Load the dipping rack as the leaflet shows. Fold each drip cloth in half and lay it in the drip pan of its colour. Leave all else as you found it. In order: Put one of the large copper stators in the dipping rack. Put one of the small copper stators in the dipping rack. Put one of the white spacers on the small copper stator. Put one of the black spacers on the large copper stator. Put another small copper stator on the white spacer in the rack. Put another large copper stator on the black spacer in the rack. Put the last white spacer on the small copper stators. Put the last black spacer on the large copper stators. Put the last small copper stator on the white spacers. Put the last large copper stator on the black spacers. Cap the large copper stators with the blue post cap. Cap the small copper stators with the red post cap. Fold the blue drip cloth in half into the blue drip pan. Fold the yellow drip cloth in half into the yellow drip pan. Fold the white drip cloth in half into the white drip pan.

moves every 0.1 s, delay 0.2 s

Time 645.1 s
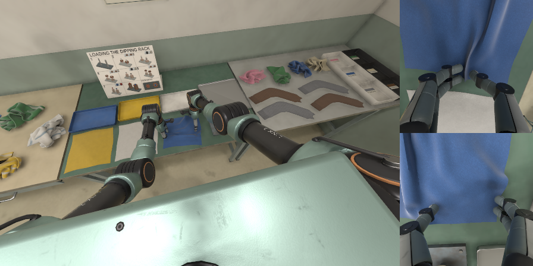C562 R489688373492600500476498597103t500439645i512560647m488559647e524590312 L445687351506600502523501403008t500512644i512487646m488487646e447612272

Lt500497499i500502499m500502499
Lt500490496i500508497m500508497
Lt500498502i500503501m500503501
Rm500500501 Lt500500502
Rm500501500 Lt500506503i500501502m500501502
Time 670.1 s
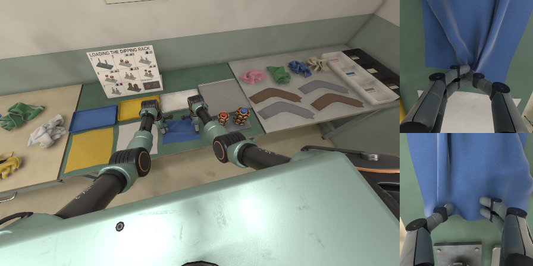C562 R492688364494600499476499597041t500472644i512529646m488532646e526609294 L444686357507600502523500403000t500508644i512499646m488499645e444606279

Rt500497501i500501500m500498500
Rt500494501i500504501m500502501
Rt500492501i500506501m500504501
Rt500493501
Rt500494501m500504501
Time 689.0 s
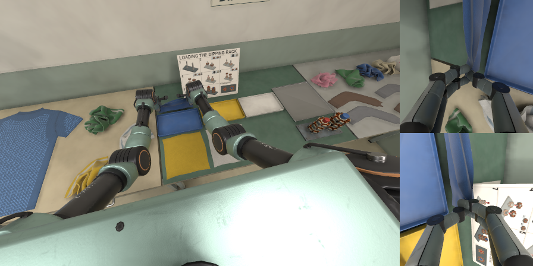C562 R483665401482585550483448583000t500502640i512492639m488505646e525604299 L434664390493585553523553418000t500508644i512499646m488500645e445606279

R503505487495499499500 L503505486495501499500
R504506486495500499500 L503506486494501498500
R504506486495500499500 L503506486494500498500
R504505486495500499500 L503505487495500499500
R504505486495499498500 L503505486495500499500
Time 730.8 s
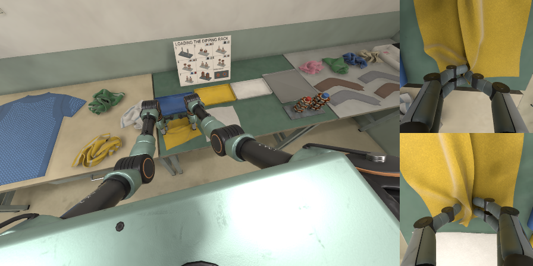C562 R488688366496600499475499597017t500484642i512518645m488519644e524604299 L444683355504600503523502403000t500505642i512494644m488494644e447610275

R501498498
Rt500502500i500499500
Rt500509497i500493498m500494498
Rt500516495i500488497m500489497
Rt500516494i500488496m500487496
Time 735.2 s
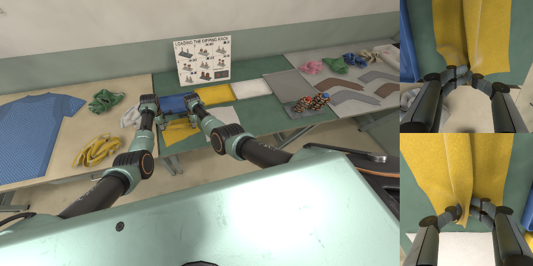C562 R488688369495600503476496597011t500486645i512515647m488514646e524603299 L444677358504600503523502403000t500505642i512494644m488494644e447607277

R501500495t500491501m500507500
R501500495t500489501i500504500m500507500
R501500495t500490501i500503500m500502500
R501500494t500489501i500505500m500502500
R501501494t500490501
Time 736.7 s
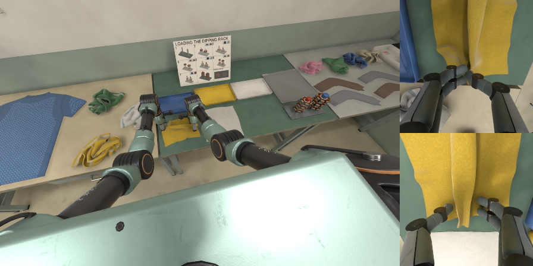C562 R488688366495600503475496597040t500468645i512525646m488526646e524607295 L444677358504600503523502403000t500505642i512494644m488494644e447607278

Rt500507499i500496499m500496499
Rt500505499i500496499m500496499
Rt500504500i500498500m500498500
Rt500502500
Rt500501501i500501501m500501501
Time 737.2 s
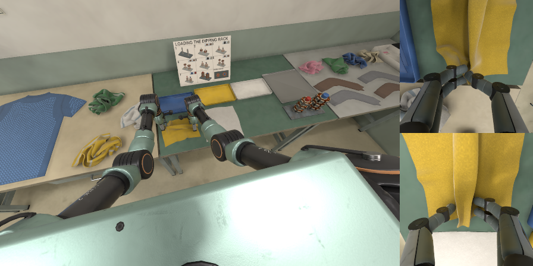C562 R488688366495600502475496597031t500472645i512520646m488520645e524607296 L444677359504600503523502403000t500505642i512494644m488494644e447607278

hold
R500498500500500500500
R500496501499500500500t500499500i500504500m500504500
R500493503499501501500t500497500i500508500m500508501
R500489503498501500500t500496500i500510500m500509500
R500487502t500500501i500505500m500504500
R499486501498500500500t500501500m500501500
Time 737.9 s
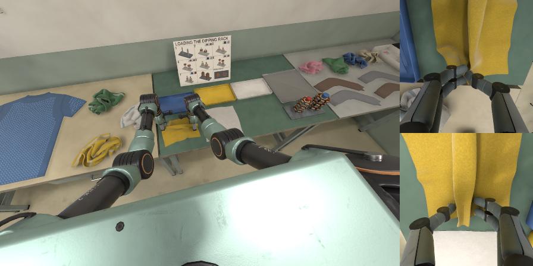C562 R488687366495600501476498597038t500470645i512525646m488526646e524605297 L444677358504600503523502403000t500505642i512494644m488494644e447607277

R500489500498500500500t500505500i500496500m500496500
R500492501t500505500
Rt500505500i500496500m500496500
Rt500504500i500496500m500496500 L500499499
Rt500503499i500498500m500498500
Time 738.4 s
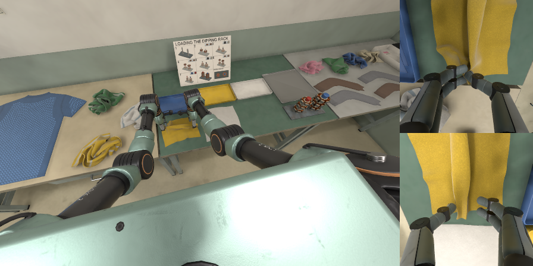C562 R488682368496600498476501597035t500474646i512526646m488526646e523603299 L444677358504600503523502403000t500505642i512494644m488494644e447607277

Rt500502500
Rt500503500i500496500m500496500
hold
Rt500501500i500500501m500500501
Rt500508498i500495499m500496499
Rt500502500i500499500m500499500
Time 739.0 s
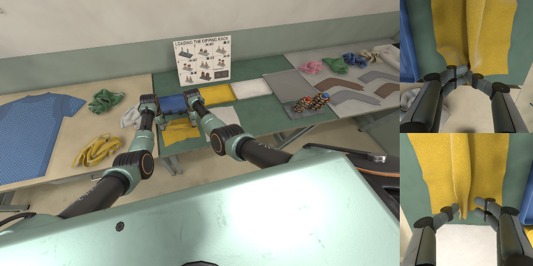C562 R488682368496600498476501597024t500479645i512521646m488520646e523603299 L444677358504600503523502403000t500505642i512494644m488494644e447607277

R501500498t500507498i500494498m500494498
R501503498t500497501i500500501m500500501
R501507498
R501508499i500502501
R500507499
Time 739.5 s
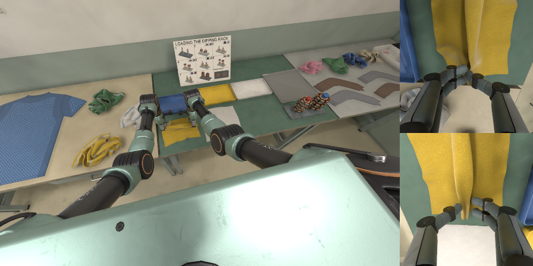C562 R488683367496600498476501597017t500483644i512518646m488518646e523603300 L444677358504600503523502403000t500505642i512494644m488494644e447607277

R500505499
R500503498
R501503498
hold
hold
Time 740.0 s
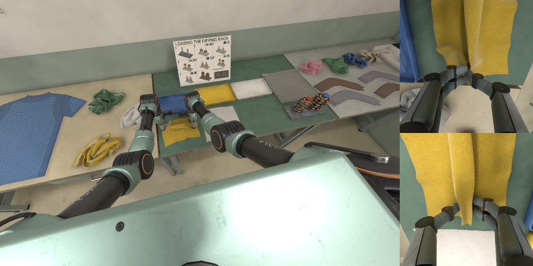C562 R488687367496600498476501597022t500480645i512519647m488519647e524601301 L444677358504600503523502403000t500505642i512494644m488494644e447607277

R500498498
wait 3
Rt500501500i500498500m500498500
Rt500502499i500498499m500497499
Rt500501500i500499500m500499500
Rt500502500i500499500m500498500
Rt500507498i500495498m500495498
Rt500500501i500499500m500499500
Rt500502499i500498499m500497499
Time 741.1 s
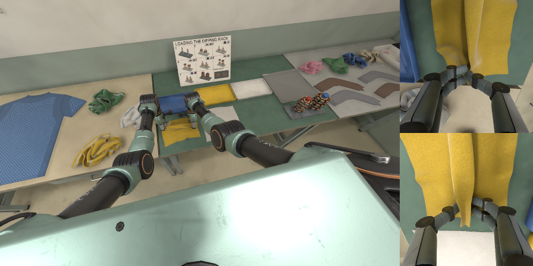C562 R488687367496600498476501597018t500482645i512518646m488517647e523601302 L444677358504600503523502403000t500505642i512494644m488494644e447607277

Rt500498501i500502501m500501501
Rt500502499i500499500m500499500
Rt500507498i500496499m500496499
Rt500511496i500493498m500492497
Rt500512496i500491497m500491497
Rt500512495i500490496m500490496
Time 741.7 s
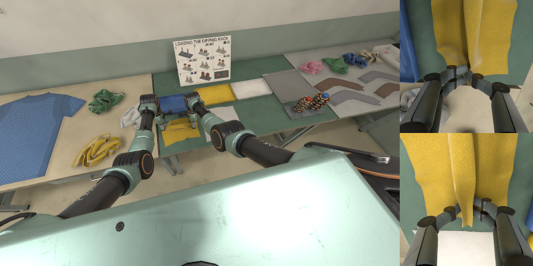C562 R488687367496600498476501597009t500488644i512514645m488513646e523601302 L444677358504600503523502403000t500505642i512494644m488494644e447607277

R502498498i500492497m500492497
Rt500508497
Ri500493498
R501498498m500492498
Rt500508496i500492497
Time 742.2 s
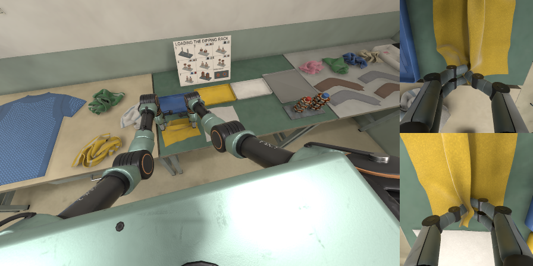C562 R488687367496600498476501597000t500495642i512509644m488508644e524601301 L444677358504600503523502403000t500505642i512494644m488494644e447607277

Ri500491497m500491497
Rt500509496
Rm500491496
hold
Rt500510495
Ri500491496
R500497499 L500498499
R500495499 L500496499
R500492499 L500493501
R501489500 L500491502
R500485502 L500489503
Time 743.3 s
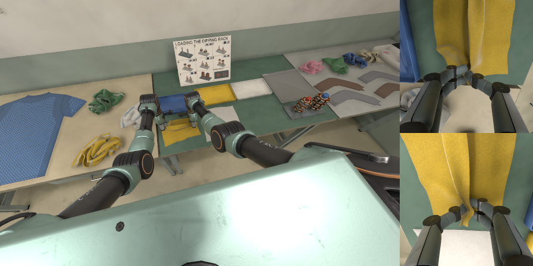C562 R488686367496600498476501597000t500495642i512508645m488508645e524602301 L444676358504600503523502403000t500505642i512494644m488494644e447607278

R500482503 L499487504
R500481503 L499486505
R500482504 L499487505
R500482504 L499487506
R500481505 L499487507
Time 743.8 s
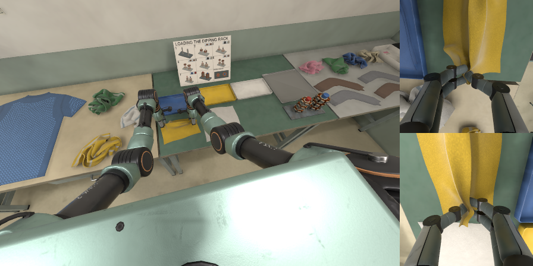C562 R488678369496600498476501597000t500495642i512508645m488508645e523602300 L443671361504600503523502403000t500505642i512494644m488494644e446605280

R501482506501500500500 L498487507501500500500
R501482507502500501500 L498488506502500500500
R500483507503500501500 L499488506503500501500
R499484507504500501500 L499487506504500501500
R498485508504500502500 L499487507504500500500
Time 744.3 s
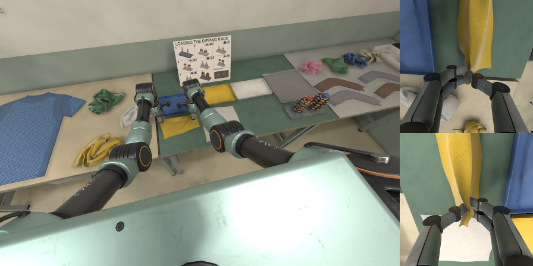C562 R488670373495600500476499597000t500495642i512508645m488508645e523601301 L443665365504600504523503403000t500505642i512494644m488494644e446602283

R499485509504500502500 L498488507503500500500
R500485510503500501500 L498488508503499501500
R500485510503500501500 L498489508504499501500
R499484510504500502500 L499489508504500501500
R499484509504500502500 L499489507503500500500
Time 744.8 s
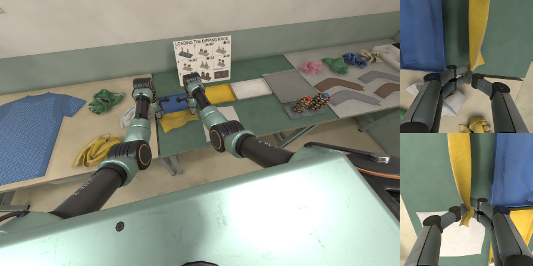C562 R487662378493600506476492597000t500495642i512508645m488508645e523600302 L442659370503599510524510403000t500505642i512494644m488494644e446601284

R498484509504500501500 L500488507503500500500
R498484510503500501500 L499488507504500500500
R498486510503500502500 L499489507503500501500
R499488509503501502500 L499491506503500501500
R499491506 L500492504
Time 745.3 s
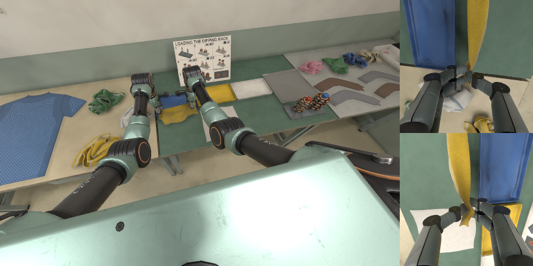C562 R486655384490599512476486596000t500495642i512508645m488508645e523598304 L441654374503599517524516404000t500505642i512494644m488494644e445599285

R499494504502500500500 L500495502502500500500
L500496501
hold
Rm500490496
hold
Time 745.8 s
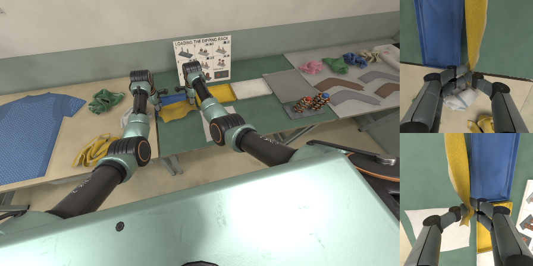C562 R485652387489598515477482596000t500495642i512508645m488508645e523597305 L441651377502598519524518405000t500505642i512494644m488494644e445599285

hold
hold
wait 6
R500497500501500501500 L500498500501500500500
R500496503502500501500 L499497502502500501500
R500495507504500501500 L498495506504500501500
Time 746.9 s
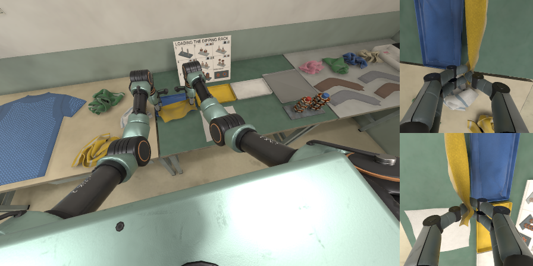C562 R485652388488598516477482596000t500495642i512508645m488508645e523597305 L441651377502598520524519405000t500505642i512494644m488494644e445599285

R499493510506501501500 L497493510506499502500
R498491513508501502500 L495491514508499502500
R498490515509501503500 L495490515509499502500
R498491517510500503500 L495490516510500502500
R499491517510501502500 L496491516510500502500
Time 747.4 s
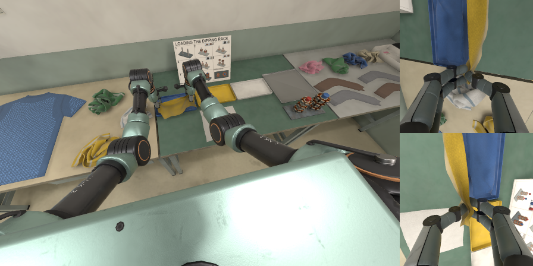C562 R484649394486595527479471593000t500495642i512508645m488508645e523597305 L439648383499595530524530408000t500505642i512494644m488494644e445598286

R499491516509501502500 L496492515509499502500
R499492513507501502500 L496492513507499502500
R500495509506500501500 L497494509505500502500
R500497505 L498496505504500501500
R500498501502500500500
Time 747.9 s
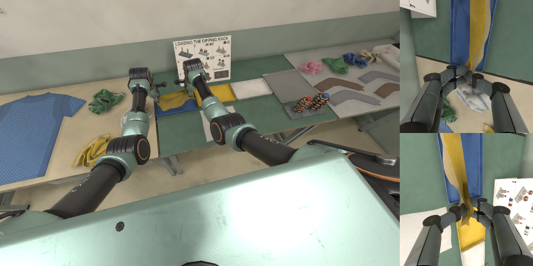C562 R483645403483590540481457588000t500495642i512508645m488508645e523596305 L437644392496590543524543413000t500505642i512494644m488494644e445597287

hold
R501499498
L499499498
hold
B502496500
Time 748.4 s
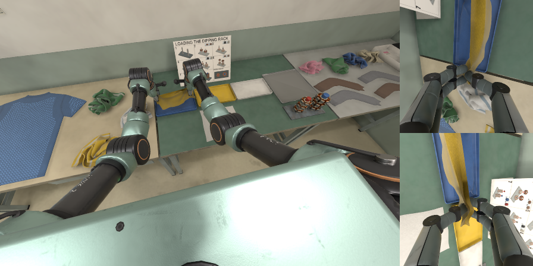C562 R483645403483589541481456588000t500495642i512508645m488508645e523596305 L437644392496589545524545414000t500505642i512494644m488494644e445598286

B507489500
L500499499500500501500 B513479501
B518469501
B523460501
B528453500
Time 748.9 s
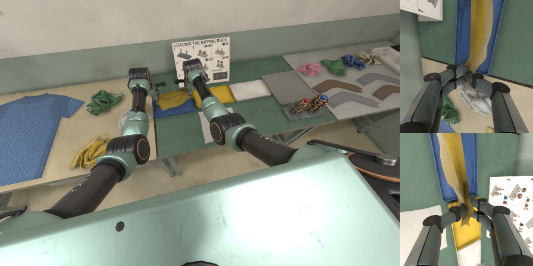C561 R483645404483589542481456588000t500495642i512508645m488508645e525596307 L437644393495589545524545414000t500505642i512494644m488494644e447597288

B532448501
B534443501
L499499497 B536440501
B535441501
B535441501
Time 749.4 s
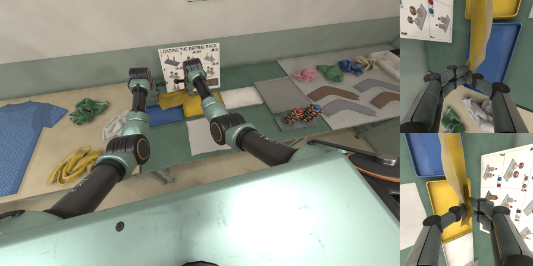C562 R483645404483589541481456588000t500495642i512508645m488508645e523596306 L437644393495589545523545414000t500505642i512494644m488494644e445597287

B534442501
B532447501
B528454501
R499497497500500500500 B524460501
R499498497 B518469501
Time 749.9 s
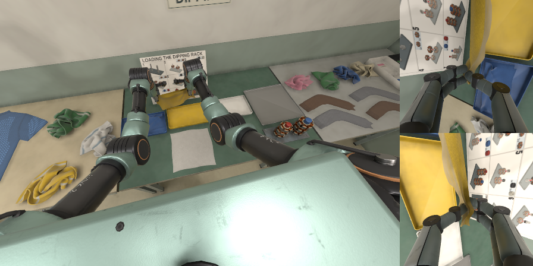C562 R482645403483589541481456588000t500495642i512508645m488508645e522596305 L436644392495589545523545414000t500505642i512494644m488494644e444598286

B513478500
B508487500
hold
hold
hold
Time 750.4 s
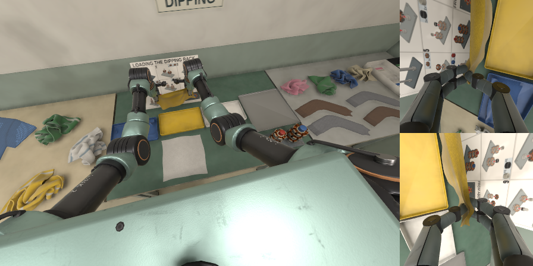C562 R482645403482589541481456588000t500495642i512508645m488508645e522596304 L436644392495589545523545414000t500505642i512494644m488494644e444598285

hold
hold
hold
R501499499 L501499499
hold
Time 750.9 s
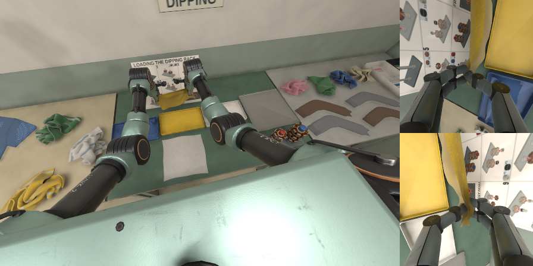C562 R482645403483589541481456588000t500495642i512508645m488508645e523596305 L437644392495589545523545414000t500505642i512494644m488494644e445598286

hold
hold
hold
hold
hold
hold
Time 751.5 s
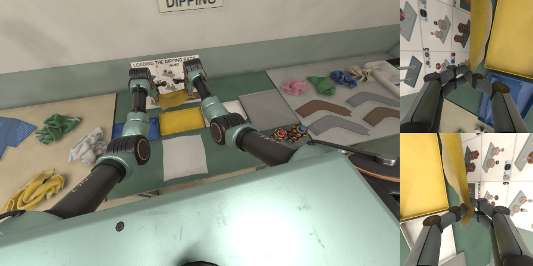C562 R482645403483590541481456588000t500495642i512508645m488508645e523596306 L437644392495589545523545414000t500505642i512494644m488494644e445598286

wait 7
R501500498 L500500498
R502502498500501500500 L500502498500501500500
R502506497501501500500 L501506498
R502509497 L502509498501500500500
R502512496 L503513497
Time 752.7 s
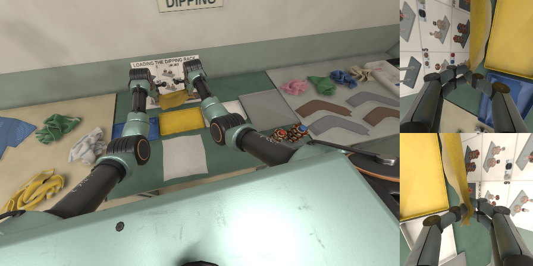C562 R483646403483589542482456588000t500495642i512508645m488508645e523597305 L437646392496589545523545413000t500505642i512494644m488494644e445598286

R503513496501500501500 L504514497501500501500
R502513495500500501500 L504513496
R502512494499500500500 L505512494499500500500
R503511491497500499500 L504511491497500499500
R504510488496500499500 L503509488496501499500
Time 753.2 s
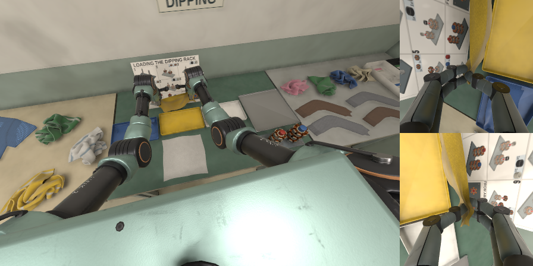C562 R483653401483589542482456588000t500495642i512508645m488508645e524599303 L439653391495589545523545414000t500505642i512494644m488494644e446600284

R504508487495499499500 L502509486495501499500
R504508487495499499500 L502508486495500499500
R504508487495500499500 L503509486495500498500
R503508487495500499500 L504508487495500498500
R503508486495499498500 L503508486494500499500
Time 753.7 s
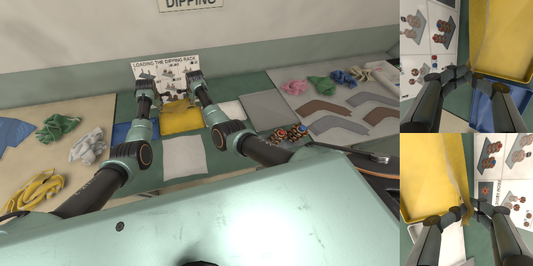C562 R485659396484593534481463591000t500495642i512508645m488508645e525601302 L440658385497593538523537410000t500505642i512494644m488494644e446602283

R503508485495499498500 L502507486494501499500
R503508487495500499500 L502507488495501499500
R502506489495500499500 L502506490496500499500
R502504492 L502505492497500499500
R501501495498500500500 L502502495
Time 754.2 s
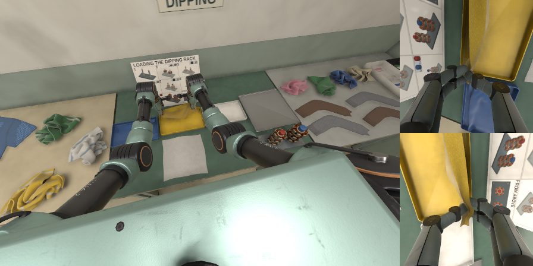C562 R487664389486596525479472594000t500495642i512508645m488508645e525602301 L441663379499596529523528407000t500505642i512494644m488494644e446602282

R501500497 L501500497499500500500
hold
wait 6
R500497500501500500500
R499496502502500500500
R498495504504500501500 L500498499501500500500
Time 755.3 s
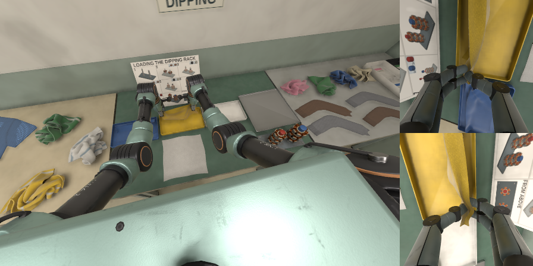C562 R487664388486596524479474594000t500495642i512508645m488508645e525602301 L442664378500596527523526406000t500505642i512494644m488494644e446602282

R498494507505500502500 L500498500
R497493509507500502500 L501498500501500500500
R496493512508501502500 L501497501
R495495512508501502500 L501497501501500501500
R495496513508501502500 L500498501
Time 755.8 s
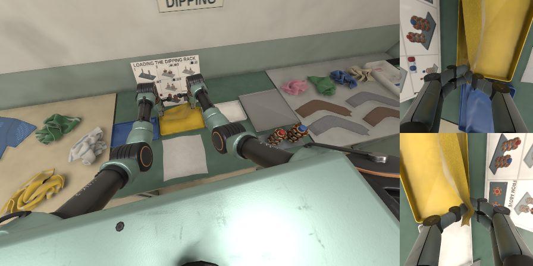C562 R485662393484593532480465592000t500495642i512508645m488508645e524603300 L442664379500596528523527407000t500505642i512494644m488494644e446602282

R494498512508500502500 L501499500501500500500
R494499512508500502500 L500499500502500500500
R495499511508501501500
R496499509507501501500 L500499499
R497499506505500501500
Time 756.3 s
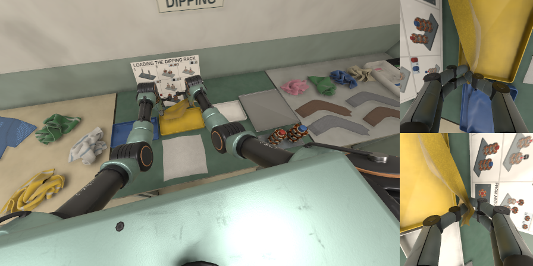C562 R482661400482588545482452586000t500495642i512508645m488508645e524602301 L442663380499595530523529407000t500505642i512494644m488494644e447603282

R499499503503500501500 L500499499
hold
R501499499
hold
hold
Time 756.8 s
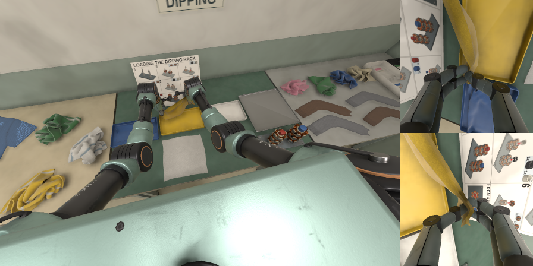C562 R481661403481584550483447583000t500495642i512508645m488508645e524602301 L442663380499595530523529407000t500505642i512494644m488494644e447602282

hold
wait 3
L499499498
hold
hold
hold
